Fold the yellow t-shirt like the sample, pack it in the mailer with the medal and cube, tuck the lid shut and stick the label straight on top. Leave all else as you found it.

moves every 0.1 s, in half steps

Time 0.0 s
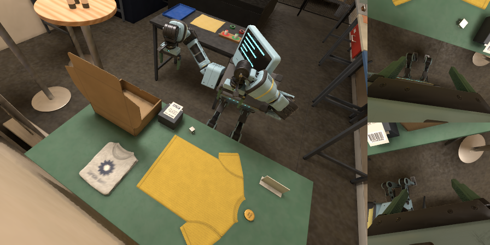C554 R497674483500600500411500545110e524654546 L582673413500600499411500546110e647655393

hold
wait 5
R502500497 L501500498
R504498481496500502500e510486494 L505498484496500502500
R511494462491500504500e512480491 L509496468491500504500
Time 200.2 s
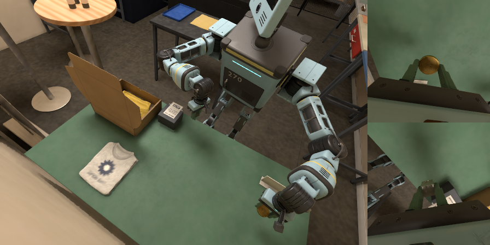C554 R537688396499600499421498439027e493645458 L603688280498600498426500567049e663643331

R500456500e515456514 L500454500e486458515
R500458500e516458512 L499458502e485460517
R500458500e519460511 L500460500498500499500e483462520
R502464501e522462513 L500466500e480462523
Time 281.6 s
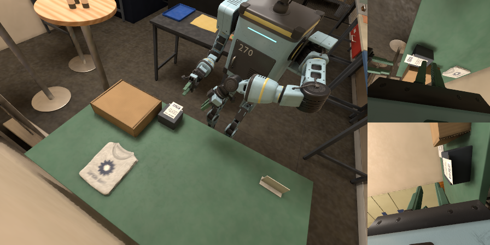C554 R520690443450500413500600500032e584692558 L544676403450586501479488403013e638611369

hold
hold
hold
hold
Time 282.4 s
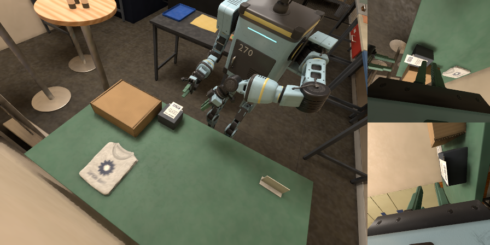C554 R520695442450500414500600500032e585692556 L544676403450586501479489403013e638611369

R494536494500502500500
R493538491
R493536489
R490532485
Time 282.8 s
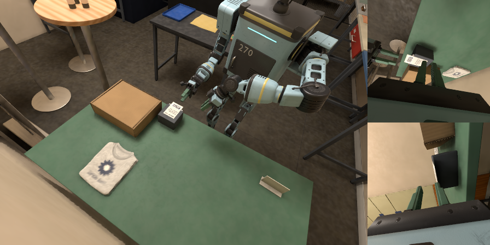C554 R519703441449500414500600500032e587693552 L544676403450586501479489403013e638611369

R490528485
R490524485
R493514491
hold
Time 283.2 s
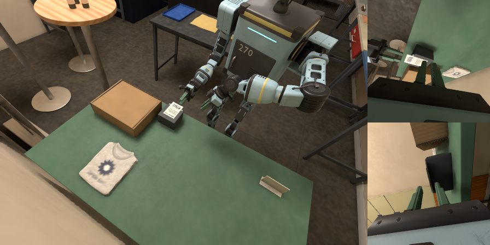C554 R517708438449500414500600500032e585694548 L544676403450586501479489403013e638611369

R500500500
hold
R499500497500500500496
R497500494
R493500489500500500495
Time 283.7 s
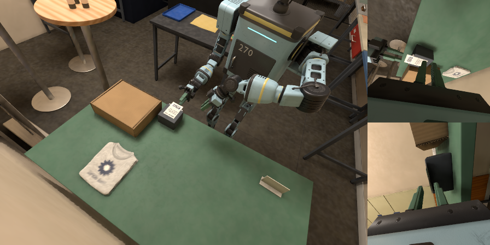C554 R517708437449500414500600500028e585694548 L544676403450586501479489403013e638611369

R490502485
R488502481502502501496
R486502480
R486502480500500500497
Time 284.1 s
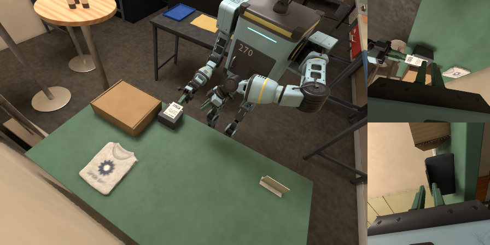C554 R514708433448500414500600500019e583695544 L544676403450586501479489403013e638611369

R489502484
R491502488
R495500493
hold
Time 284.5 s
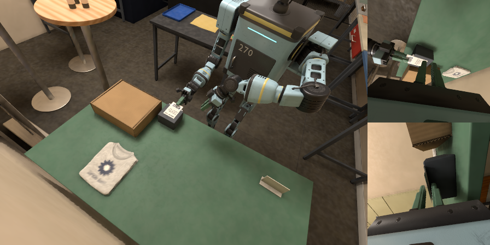C554 R512709431449500414500600500016e581695541 L544676403450586501479489403013e638611369

hold
hold
R500502500500500500484
hold
R500500500
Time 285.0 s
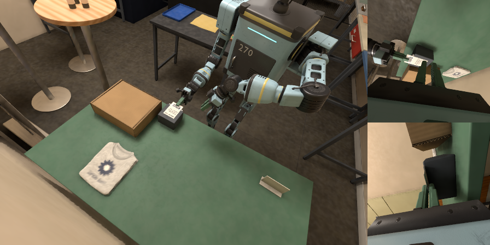C554 R512708430449500414500600500000e581695541 L544676403450586501479489403013e638611369

hold
hold
hold
R501502503
R502500504
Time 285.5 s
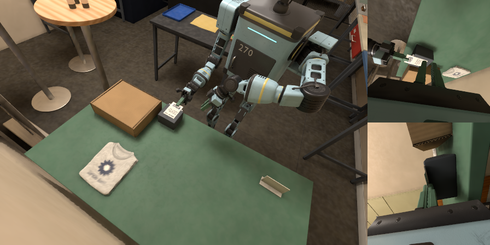C554 R512708430449499414500600499000e581695541 L544676403450586501479489403013e638611369

R505498507
R507498511
R500500500
R495502493
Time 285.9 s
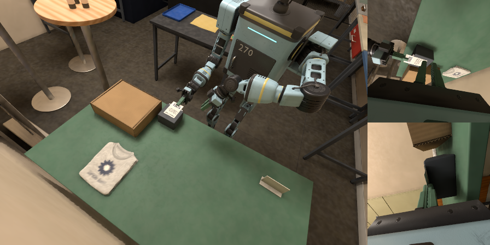C554 R512708431448500414500600500000e581695542 L544676404450586501478488403013e638611369

hold
R500500500
hold
hold
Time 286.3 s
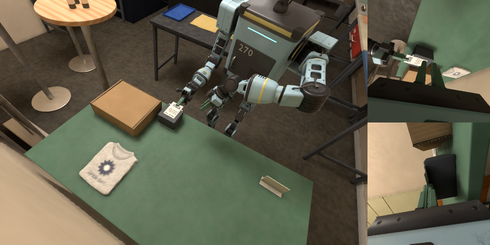C554 R512708431449500414500600500000e581695541 L544676403450586501479489403013e638611369

hold
R501500503
R501496503
R502492504
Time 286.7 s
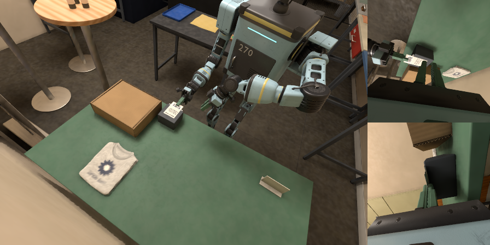C554 R512708431449500414500600500000e581695542 L544676403450586501479489403013e638611369

R502490504
R502490504
R502490504
R502490504
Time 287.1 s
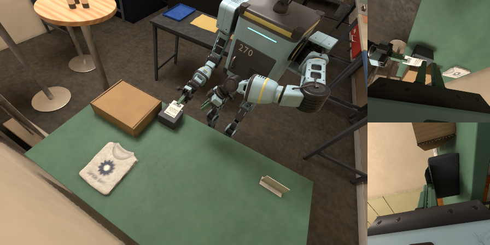C554 R513706432449500414500600500000e581695543 L544676403450586501479489403013e638611369

R501490505
R503490506
R504490505
R502492504
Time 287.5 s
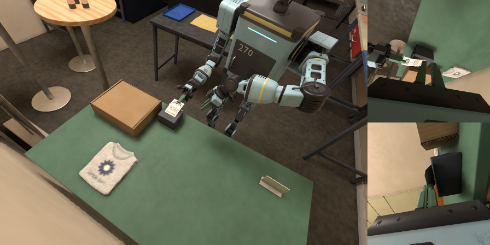C554 R513704433449500414500600500000e582695545 L544676403450586501479489403013e638611369

hold
hold
R500488500
R500474500
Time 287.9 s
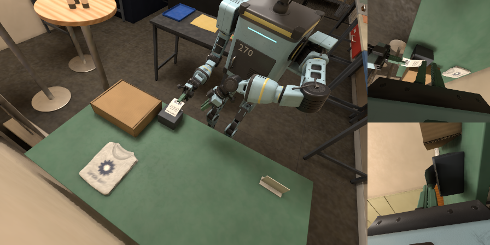C554 R513701433449500414500600500000e582695545 L544676403450586501479489403013e638611369

R502464501
R502460501
R500454500
R500452500
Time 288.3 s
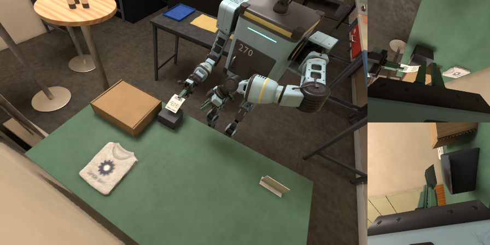C554 R514692433449500414500600500000e580694547 L544676403450586501479489403013e638611369

R500454500
R500456500
R500462500
R500470500
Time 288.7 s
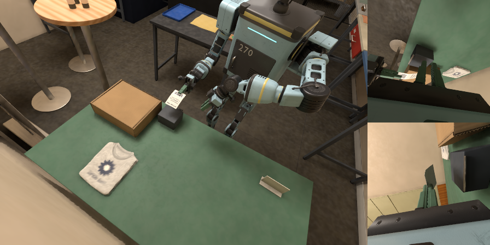C554 R514683433449500414500600500000e577694547 L544676403450586501479489403013e638611369

R500484500
R500494500
hold
hold
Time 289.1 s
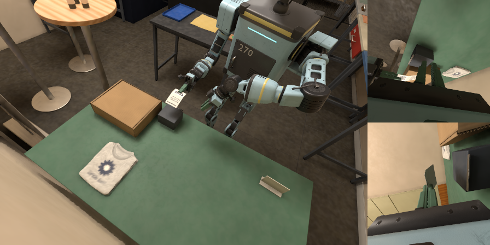C554 R514682433449500414500600500000e577694547 L544676403450586501479489403013e638611369

hold
B503497500
B507493500
B512487500
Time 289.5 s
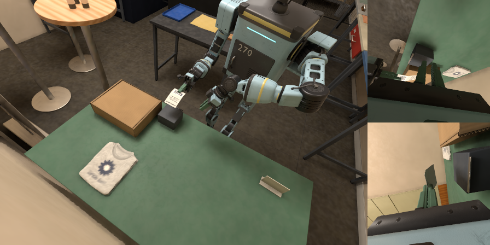C554 R511682433449500414500600500000e575694547 L542676403449586501479488403013e637611369

B517482500
B522478500
B526474499
B529470499
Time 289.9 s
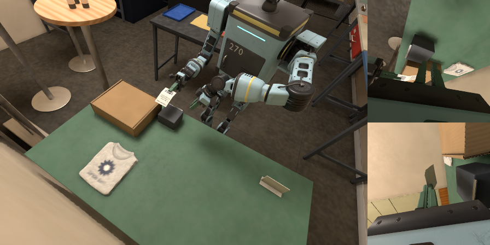C554 R497682434448500414500600500000e562694548 L527676404450586501478489403013e624611369

B531467500
B533465500
B535464499
B535464499
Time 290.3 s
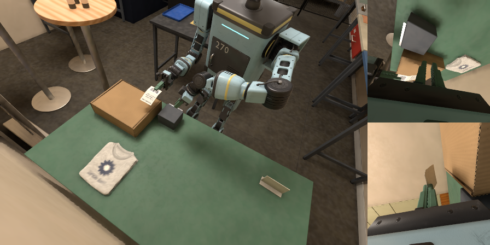C554 R475682435448500414500600500000e541694548 L505676405450586501478488403013e603611370

B535464499
B534465500
B532467500
B530469500
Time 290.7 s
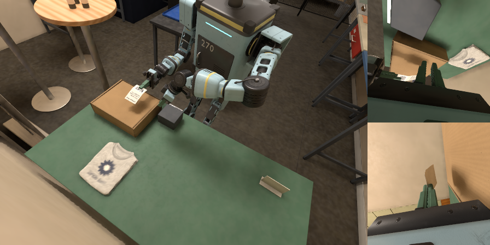C554 R454682435448500414500600500000e520694549 L484676405450586501478489403013e581611370

B527472499
B523476499
B518481500
B514486500
